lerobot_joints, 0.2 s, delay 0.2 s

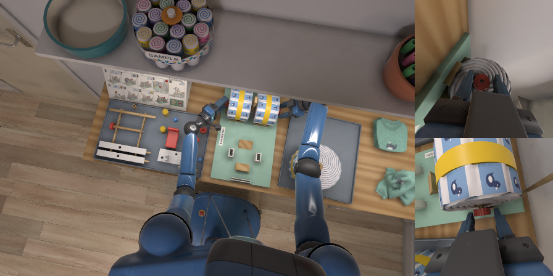R joints 5 49 47 30 -101 -90, 681 -161 95, -6 51 -86, 100 1 -7, 46. L joints 6 11 82 74 -44 21, 679 126 95, 79 -59 -16, 20 0 98, 46. Torso joints 719. Base. Camera 209 128 1312, 22 4 -98, 18 -98 0
{"right_j1.pos": 5.4, "right_j2.pos": 48.8, "right_j3.pos": 47.0, "right_j4.pos": 30.5, "right_j5.pos": -101.3, "right_j6.pos": -90.4, "right_grip.pos": 48, "left_j1.pos": 5.7, "left_j2.pos": 10.9, "left_j3.pos": 81.8, "left_j4.pos": 73.5, "left_j5.pos": -43.8, "left_j6.pos": 21.0, "left_grip.pos": 49, "t1.pos": 719.3, "forward.pos": 0.0, "left.pos": 0.0, "turn_left.pos": 0.0}

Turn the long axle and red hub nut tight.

{"right_j1.pos": 6.1, "right_j2.pos": 32.9, "right_j3.pos": 74.1, "right_j4.pos": 32.3, "right_j5.pos": -91.9, "right_j6.pos": -96.2, "right_grip.pos": 48, "left_j1.pos": 5.0, "left_j2.pos": 19.2, "left_j3.pos": 85.7, "left_j4.pos": 43.2, "left_j5.pos": -68.2, "left_j6.pos": 66.4, "left_grip.pos": 49, "t1.pos": 719.3, "forward.pos": -0.1, "left.pos": -0.2, "turn_left.pos": 0.0}
